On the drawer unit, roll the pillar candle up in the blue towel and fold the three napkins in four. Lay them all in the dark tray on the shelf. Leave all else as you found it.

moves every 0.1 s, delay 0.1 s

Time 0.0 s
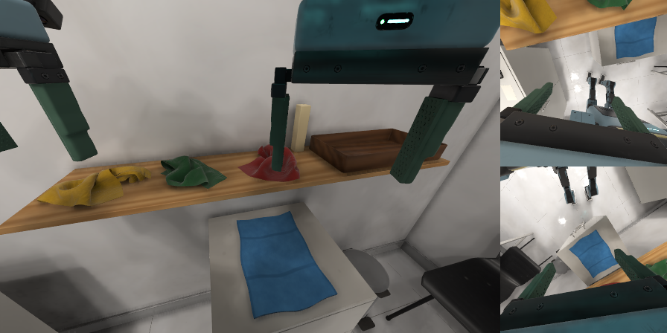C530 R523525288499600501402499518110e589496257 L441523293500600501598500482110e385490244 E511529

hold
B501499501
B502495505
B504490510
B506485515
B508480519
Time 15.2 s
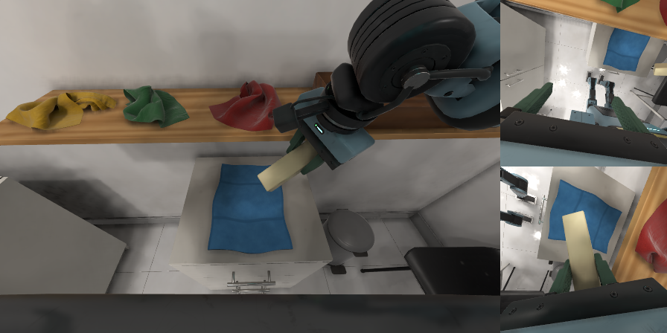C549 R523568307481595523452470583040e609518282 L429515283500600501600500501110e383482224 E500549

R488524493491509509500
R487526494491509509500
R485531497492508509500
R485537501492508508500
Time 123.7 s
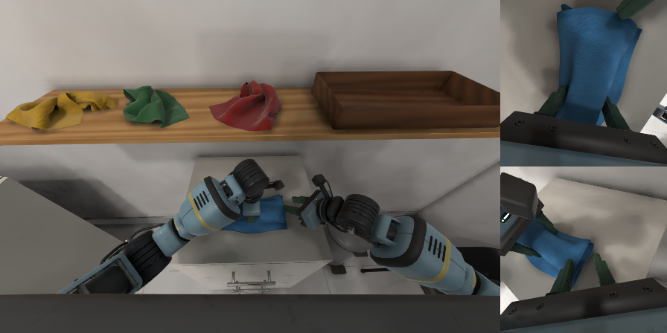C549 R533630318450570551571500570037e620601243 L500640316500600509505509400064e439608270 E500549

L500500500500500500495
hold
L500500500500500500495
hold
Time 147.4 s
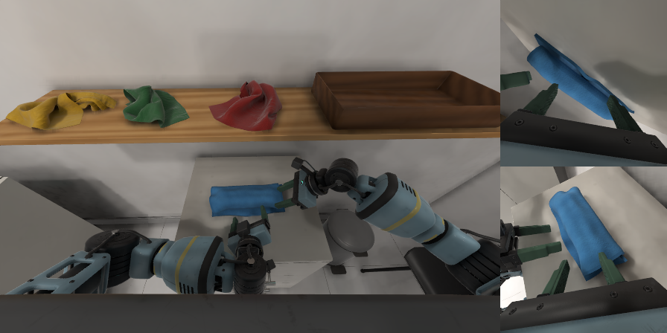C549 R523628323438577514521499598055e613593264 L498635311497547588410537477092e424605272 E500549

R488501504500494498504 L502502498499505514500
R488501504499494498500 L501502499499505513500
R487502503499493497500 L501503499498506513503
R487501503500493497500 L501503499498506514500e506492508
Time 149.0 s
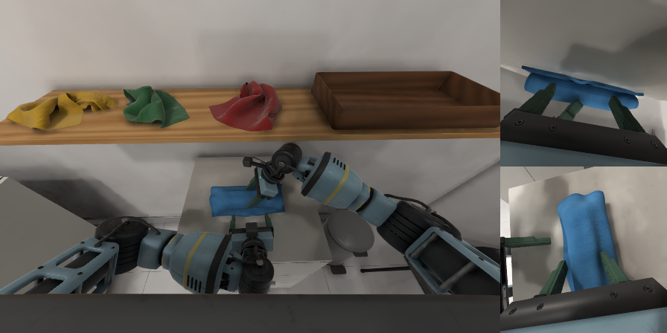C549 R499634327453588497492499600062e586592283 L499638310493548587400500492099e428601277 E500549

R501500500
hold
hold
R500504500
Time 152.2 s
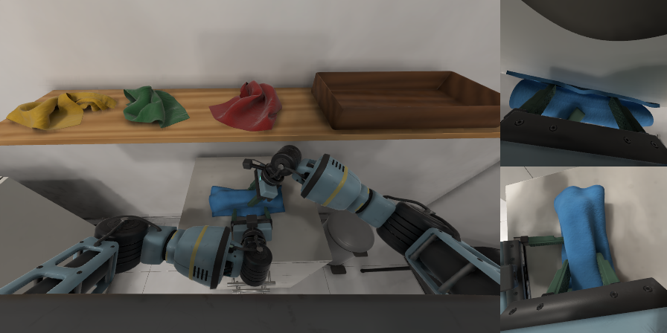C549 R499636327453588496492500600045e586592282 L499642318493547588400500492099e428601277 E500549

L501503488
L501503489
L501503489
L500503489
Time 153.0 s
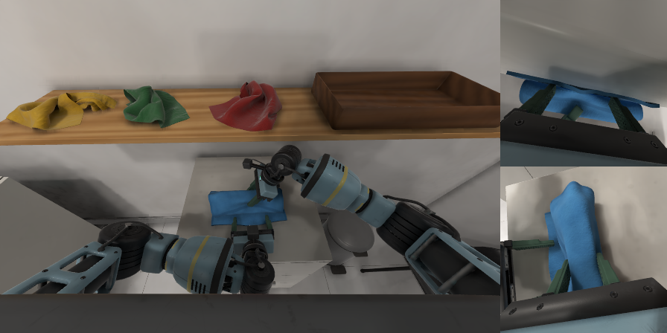C549 R499636327453588496492500600045e586592282 L500642310493547588400500492099e429603275 E500549

L500503489e502501499
L500503489
L501503490
L500503493
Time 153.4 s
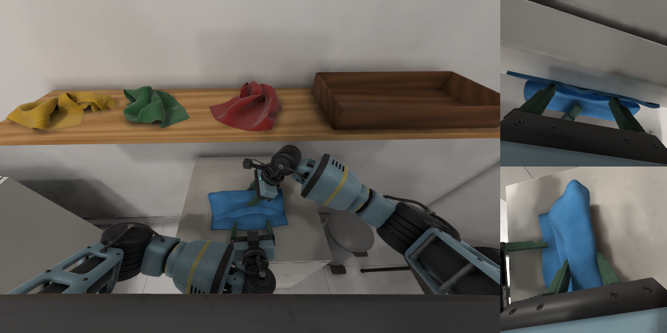C549 R499636327453588496492500600045e586592282 L500642306493547588400500492099e430604274 E500549

hold
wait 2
R500500501 L500503497
R500502501 L500503496
R500503500 L500503495
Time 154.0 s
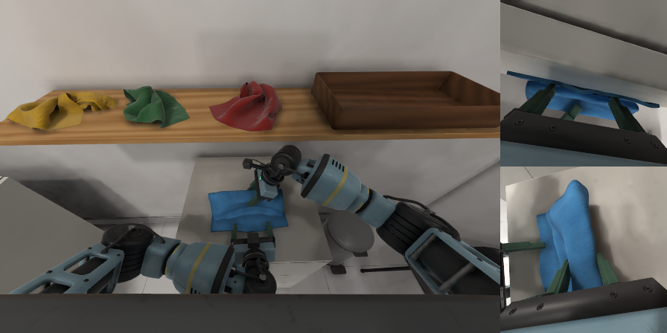C549 R499636327453588496492500600045e586592282 L500642305493547588400500492099e430604274 E500549

R500503500 L500503495
R500502500 L500503495
R500502500500500500516
R500502500 L499503497
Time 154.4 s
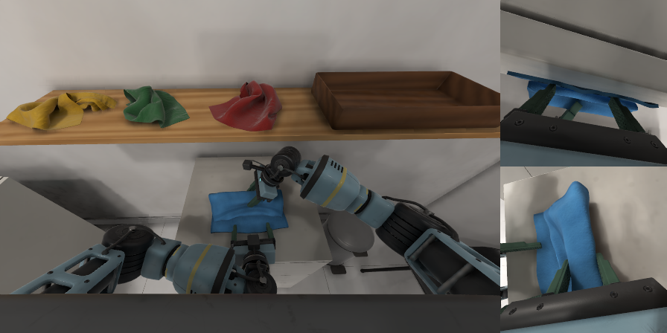C549 R499638327453588496492500600045e586593282 L501642304493547588400500492099e430605273 E500549

hold
hold
hold
L500503498
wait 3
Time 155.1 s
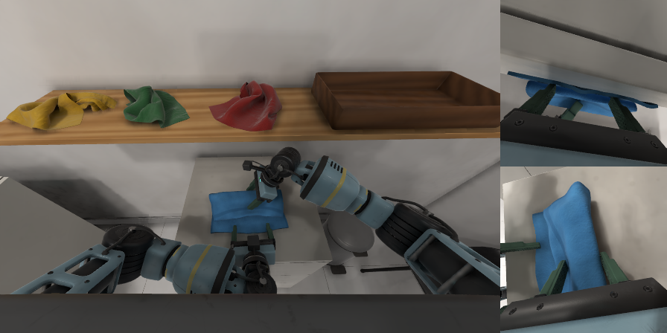C549 R499638327453588496492500600061e586593282 L500642303493547588400500492099e430605273 E500549

R503494500500500502500 L500500497
R507489500500500504503 L500498497
R508486500500500505500 L500495497
R507486500499500504500 L500493498
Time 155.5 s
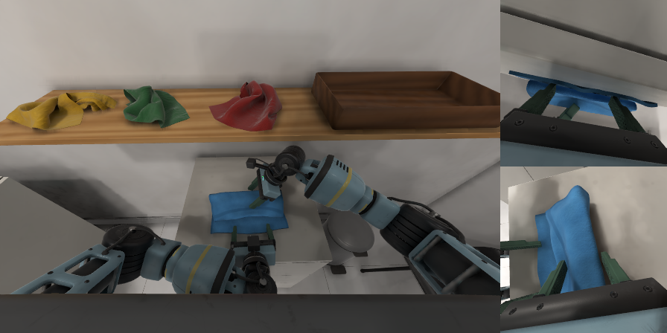C549 R501635327450586497492499600064e588593281 L500642303493548587400500492099e430605273 E500549

R507487500499500504500 L500493499
R509488499500501505500 L499493499500500500497
R516492497500506505500 L499493500
R523495495500511505495 L499494502500500500495
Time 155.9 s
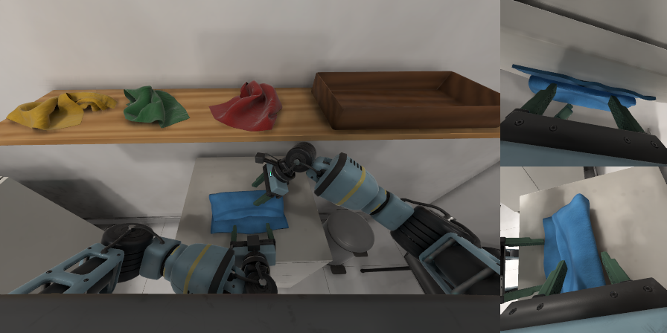C549 R505629327444583497494499600064e593592279 L500639302493548587400500492096e430604274 E500549

R527497493500514505500 L499495503
R527497493500515505496 L498495503500500500496
R527497494500514505500 L498495502
R526498494500514504497 L499495502500500499500
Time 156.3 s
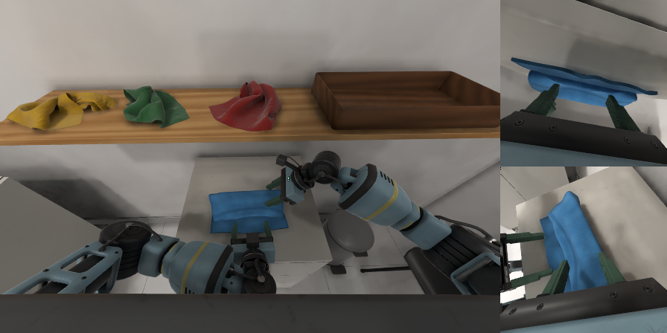C549 R517628324439578510515500599055e606593270 L500636303493548587400500492088e429603275 E500549

R520499495500512503500 L500496502500497495500
R513500495501510502497 L500497502500495490495
R510501496501510501500 L499498503499494487500
R510502496500510501497 L499498503499494486497
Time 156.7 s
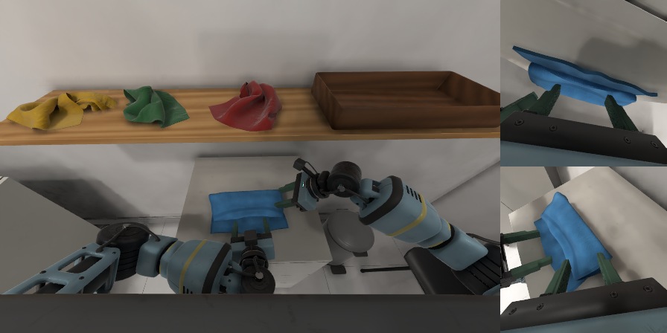C549 R525627322438576521532499595049e616593261 L499635304494549587401510487083e428604274 E500549

R510501496500510502500 L500498503499493486500
R510501496501509502500 L501498503500493487500
R510501496501509501500 L501497503500494487500
R511501496501510501495 L500497502499494487495
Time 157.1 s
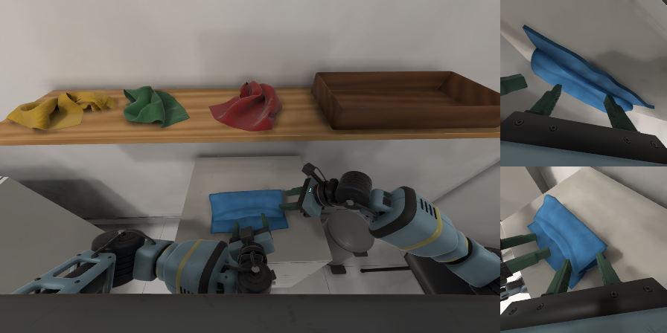C549 R529628320440574531545500589046e620594255 L499634305495551586407530477080e426606272 E500549

R511500496501510501500 L500497502499494487500
R511501495500509501497 L500498503500494487497e496503496
R511501496500509502500 L500498503500494487500
R510501497501509502500 L500498503499493487500
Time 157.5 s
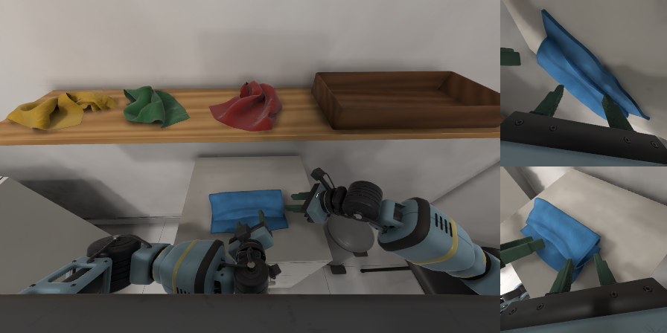C549 R534628318444572541559500581038e624594247 L499632307498552585419549468072e424608269 E500549

R506500497501506501500 L500498505498492487500
R502500499 L500498507497491488500
L500499508497491489500
L500499507497491489496
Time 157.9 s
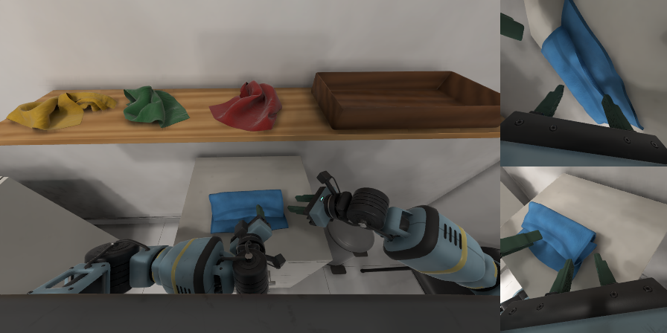C549 R536628317446571544563500577038e625594245 L499632309497556583434561456072e425610266 E500549

L500499507497491489500
L500499507496490489500
L500499507496490489500
L500498508497491488500
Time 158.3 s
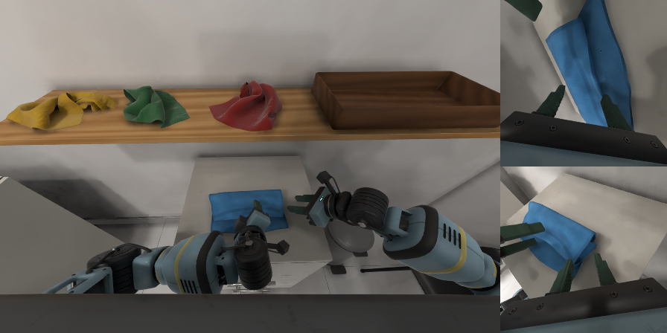C549 R536628317446572544563500578038e625594245 L499631313495561579453569445068e427612264 E500549

L500498507497491488500
L501499507497491489497
L501499508497490489500
L500499508497490489497
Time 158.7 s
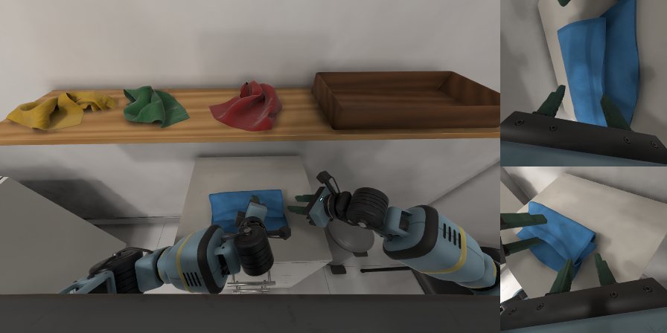C549 R536628317446572544563500578038e625594245 L500631315495564576471572437065e428614262 E500549

L500498507497491489500
L501498507497491488500e504502499
L501499507496490488500
L501499507497491490500
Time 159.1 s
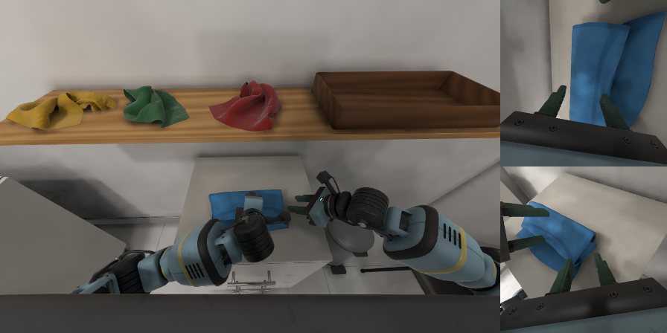C549 R536628317446572544563500578038e625594245 L500630319496569573493572431064e430615260 E500549

L501499504498495494500
hold
hold
hold
L499499500499495495504
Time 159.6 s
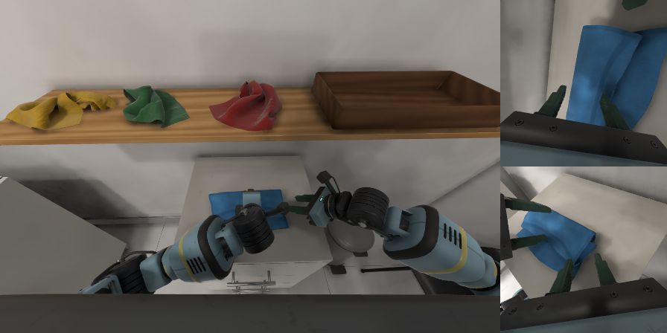C549 R536628317446571544563500578038e625594245 L500630320497571571503571429064e432616260 E500549

L499498500498490490509
L499498500497487489500
L500498500497487489505
L500498500497488489500
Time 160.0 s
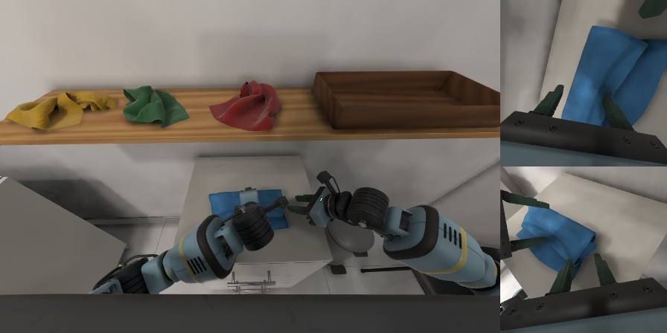C549 R536628317446572544563500578038e625594245 L500629320496573568520568429073e435617257 E500549

L499499500497488489506
L499498500497487488500
L500498500497487488505
L500498500497488489500
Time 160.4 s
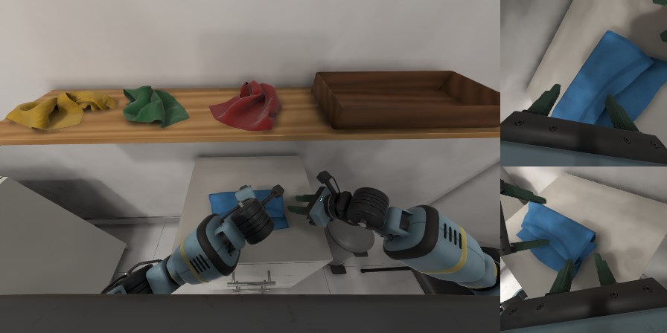C549 R536628317446572544563500578038e625594245 L499628320496577564544559432084e439619254 E500549

L500498500497488489505
L500498500497488489500
L500498500497488489500
L500499501497487490500
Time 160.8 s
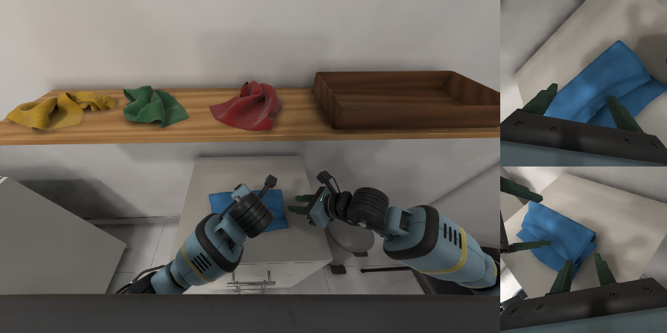C549 R536628317446572544563500578038e625594245 L499627320498580560565547440094e443621251 E500549

L499500503497486491505
L499502504498486492500
L499502504498487493500
L500501503498487492500
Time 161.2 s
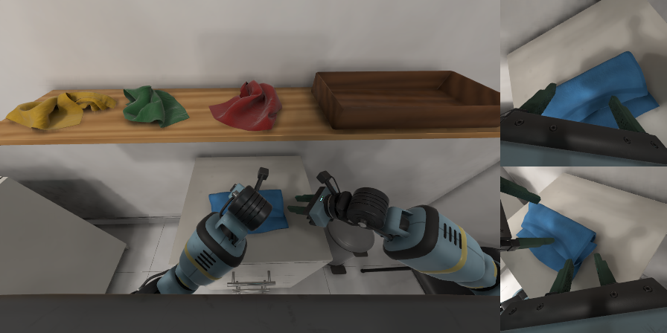C549 R536628317446572544563500578038e625594245 L499628321498582557582534454099e448621248 E500549

L499501503498486492504
L499501503497486492500
L500501503497487492503
L500501504498487492500
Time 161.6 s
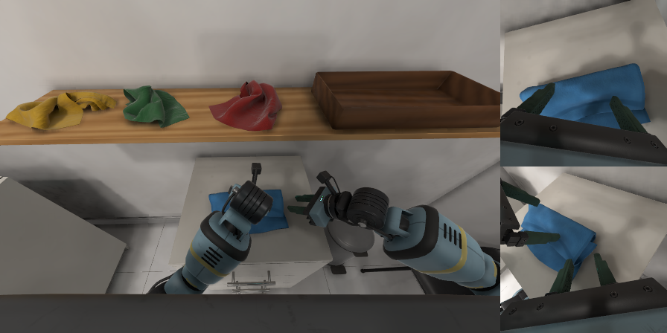C549 R536628317446572544563500578038e625594245 L499628322496584553593522471103e454621246 E500549

L500501504498486492500
L500501503498486492500e508497500
L500501503498487492504e503497504
L499501503498487493500e499497507
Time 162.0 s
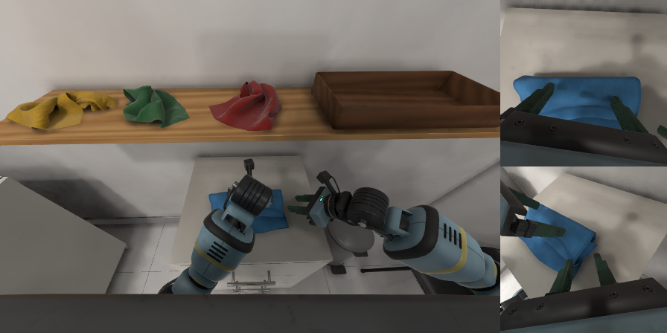C549 R536628317446571544563500578038e625594245 L499629324496587550599510490106e459620245 E500549

L499502503498487493500e498498508
L500503502499492495500
L500505501
L500505500
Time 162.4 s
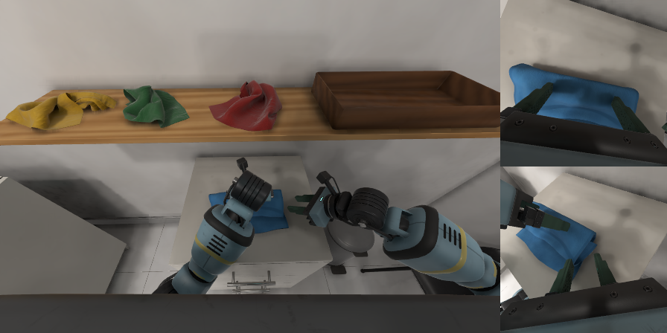C549 R536628317446572544563500578038e625594245 L499629325496588547600500507110e458619247 E500549

L500505500
L500505500
L500506500
hold
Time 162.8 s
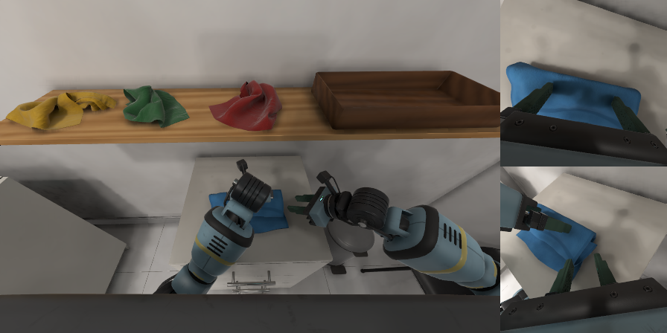C549 R536628317446571544563500578038e625594245 L499631325497588548600500507110e458620247 E500549

L500504500499500500500
hold
hold
L500503500
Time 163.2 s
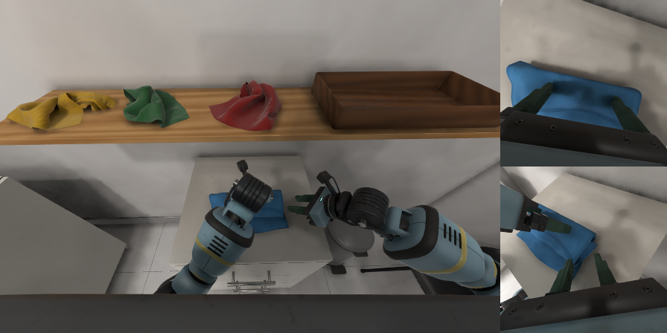C549 R536628317446572544563500578038e625594245 L499632325496588547600500507110e458620247 E500549

L500502501
L500502505
L500502509
L500503510
L500503510
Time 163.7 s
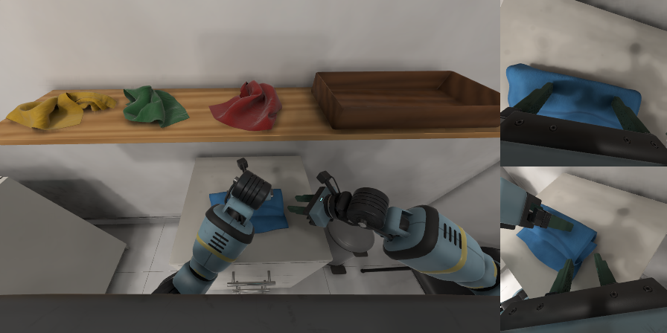C549 R536628317446572544563500578038e625594245 L499632328496588547600500507110e459619248 E500549

R500500500 L500502510
L500502510
L500501510
L500500509
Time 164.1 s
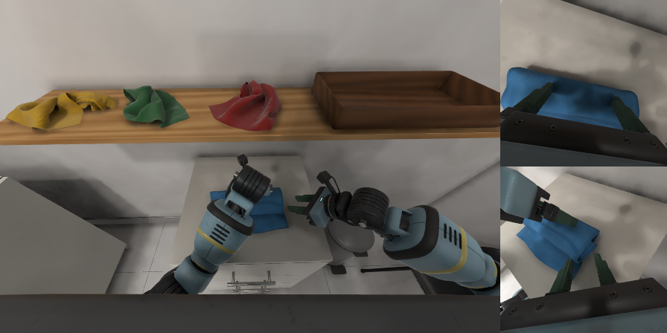C549 R536628317446571544563500578038e625594245 L499632332496588547600500507110e459618251 E500549

L500495504
L500490498
L500491491
L500496485
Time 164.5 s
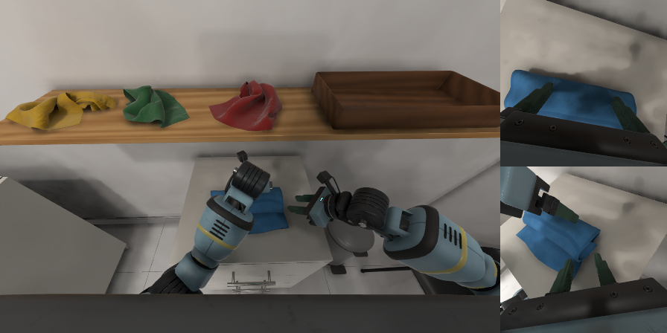C549 R536628317446572544563500578038e625594245 L498629332496588547600500507110e459617252 E500549

L500500483
L500500485
L500503491e495503494
L500506497
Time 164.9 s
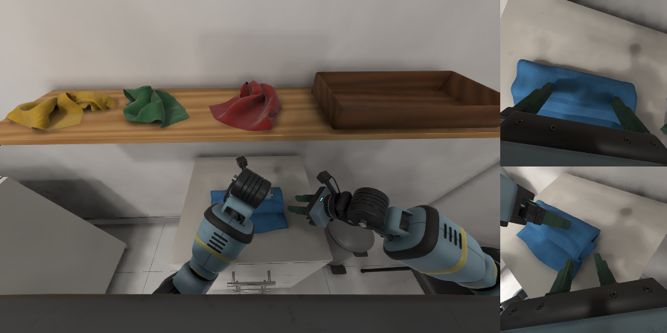C549 R536628317446571544563500578038e625594245 L499629325497588547600500507110e459619248 E500549

L500509500
L500508500
L500505503
L500503507
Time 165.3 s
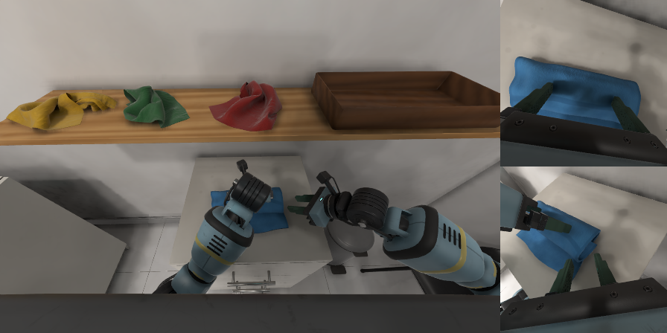C549 R536628317446572544563500578038e625594245 L499632325496588547600500507110e458620247 E500549

L500502509
L500503509
L500503509
L500502510
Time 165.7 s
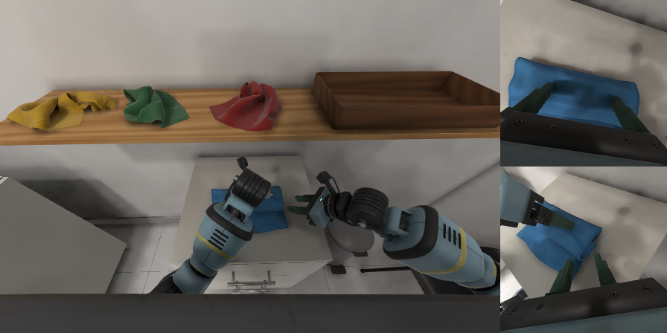C549 R536628317446572544563500578038e625594245 L499632329496588547600500507110e458619249 E500549

L500502510
L499502509
L499502506
hold
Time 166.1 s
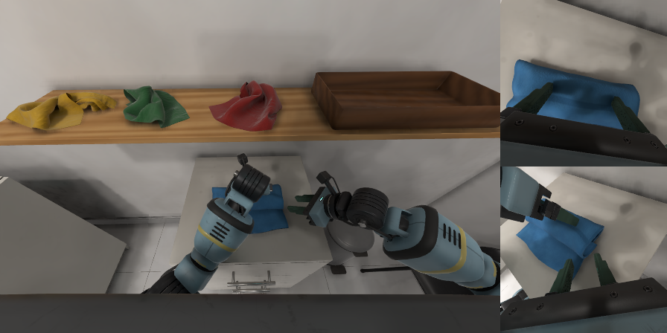C549 R536628317446572544563500578038e625594245 L498632332496588547600500507110e459618251 E500549

hold
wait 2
L500494492
R499500501500499500506 L500488484501500500500
R497500503500494500500 L499493480504501500500
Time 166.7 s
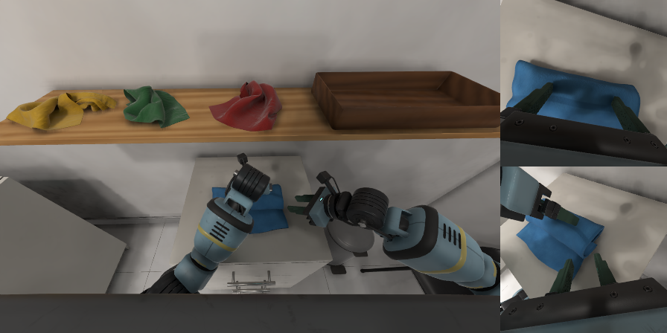C549 R536628317446572544563500578038e625594245 L498631331496588547600500507110e459618251 E500549

R494500506500488500505 L498502479507501500500
R493499508500486500500 L497508478509502500500
R492498508500486500506 L498508478509502500500
R492498508500485500500 L498508478509502501500e480511476
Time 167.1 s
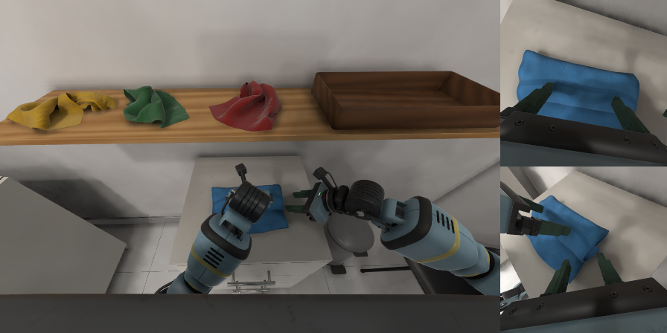C549 R534628320440572536551500586049e624593249 L498631322497583555600500505110e454622242 E500549

R493498508500485500505 L498507478509502501500
R494499508500486500500 L498508478509502500500
R492499507500486500505 L498508479509502500500
R484500505500485499500 L499509486
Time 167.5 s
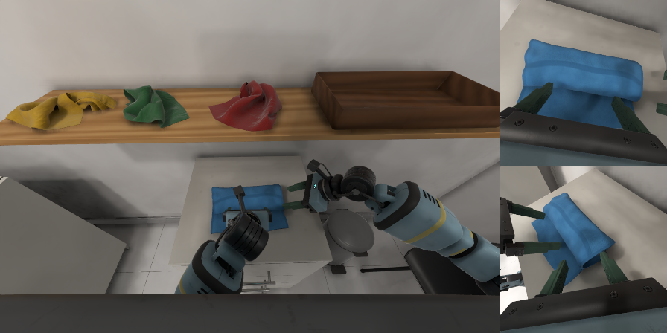C549 R531627323434572522532500595060e621591256 L497634312499575566600500502110e446627231 E500549

R475501503500485499504 L500510494
R471502503500486499500 L500511498500500500500
R471502502500486499505 L500511498
R471501502500486500500 L500510498
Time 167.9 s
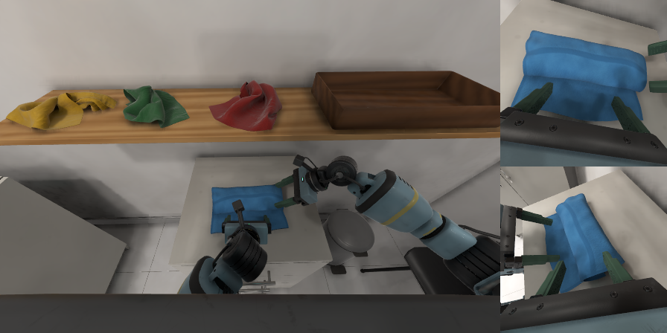C549 R521628325432573507510500599069e612593265 L497638308499572569600500501110e442628225 E500549

R472501502501487500500 L500510498
R474502501500492499500 L500508499
R477502501 L500506499
R479503500500500500500 L500505499
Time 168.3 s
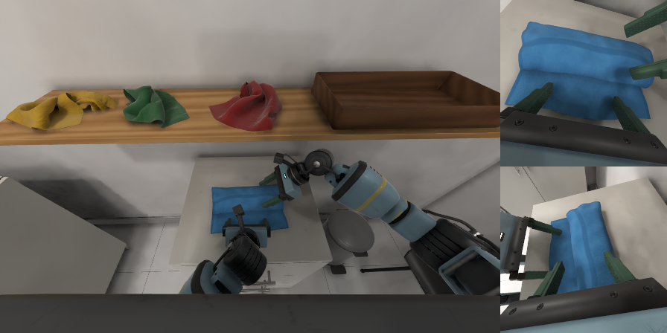C549 R508628325432573494492500600074e599594275 L497642307499572570600500501110e441628223 E500549

R481502500 L500505500
R488502500
hold
R499500500
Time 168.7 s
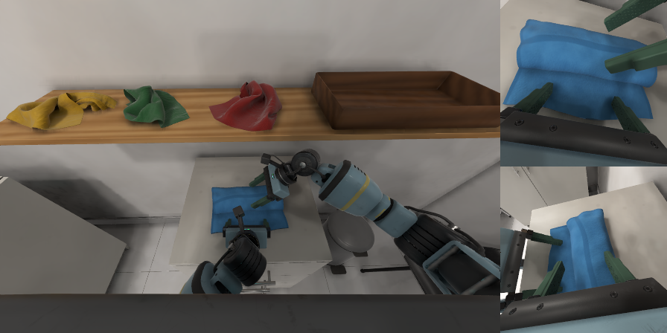C549 R502629325432573495492500600074e595595276 L497643308499572570600500501110e441628223 E500549

hold
R499501500
R499505500
R498509500
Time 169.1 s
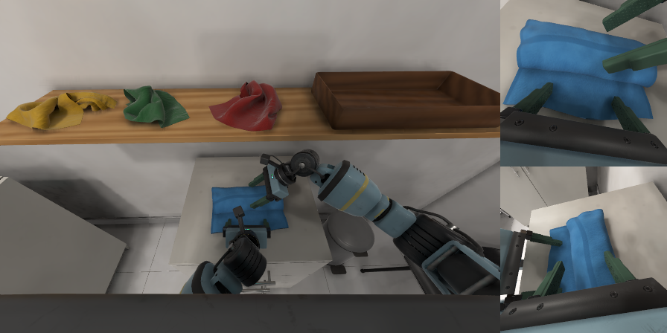C549 R501630325432573495492500600074e595595276 L497643307499571570600501501110e441628223 E500549

R497510500
R497509501
R498506501
hold
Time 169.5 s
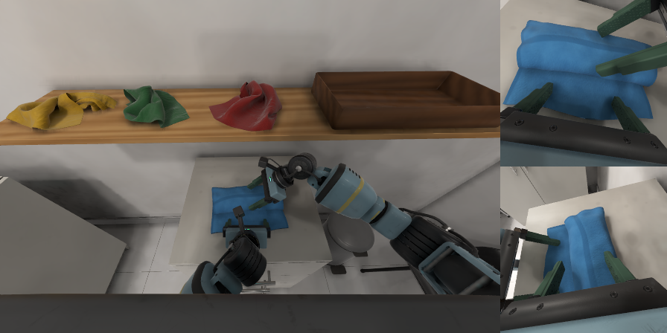C549 R500633326432573495492499600074e594596276 L497643308499571570600501501110e441628223 E500549

hold
R500495501499500499514
R500488504499500499530
R499489509
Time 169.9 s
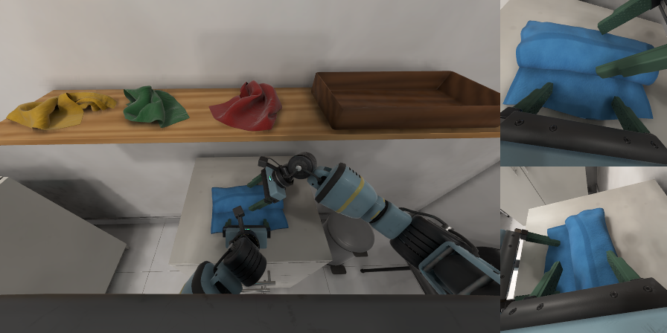C549 R500631326432573495492499600090e594596276 L497643308499571570600501501110e441628223 E500549

R498496511
R498505508500500498500
R498511504500500496500
R498514501500500496500
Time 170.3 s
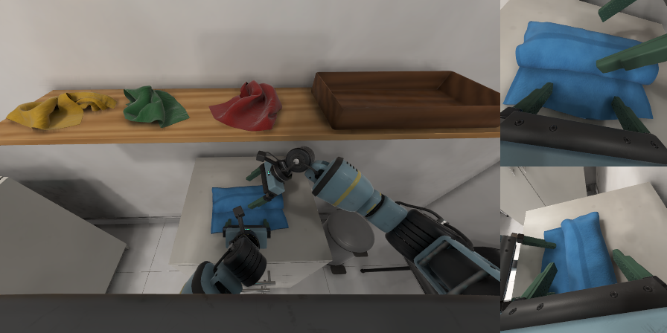C549 R499632329434575495492500600104e591594279 L497643307499571570600501501110e441628223 E500549

R498512500501500496500
R499508499
R500503500500500499500
hold
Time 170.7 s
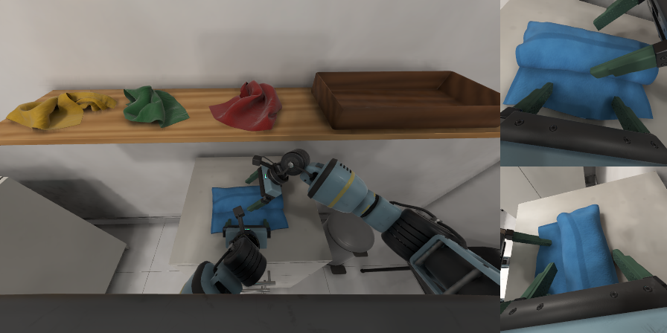C549 R499635329437578495492500600104e589595279 L497643307499571570600501501110e441628223 E500549

hold
R499505501500500497500
R498511501500500495500
R497513500500500494500
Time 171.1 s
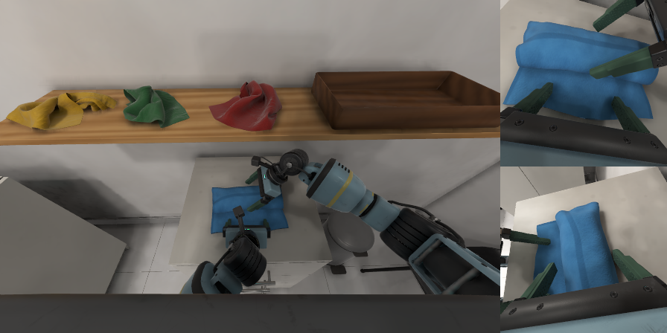C549 R498637329440580495492500600104e588594280 L497643307499571570600501501110e441628223 E500549

R498512500501500495500
R499507500501500497500
R500503500
hold
